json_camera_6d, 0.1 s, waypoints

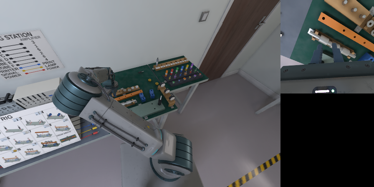R -197 24 810, 1 62 78, 54 -66 52, 24. Base. Head -9 52. Camera 770, 0 -62 -78
{"arm": {"position": [-0.197, 0.024, 0.810], "rotation": [-0.841, -0.419, 0.342, 0.541, -0.662, 0.519], "gripper": 0.024}, "base": [0.000, 0.000, 0.000], "head": [-0.149, 0.900]}

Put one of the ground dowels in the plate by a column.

{"arm": {"position": [-0.240, -0.002, 0.856], "rotation": [-0.937, -0.276, 0.216, 0.351, -0.736, 0.579], "gripper": 0.024}, "base": [0.000, 0.000, -0.001], "head": [-0.146, 0.900]}
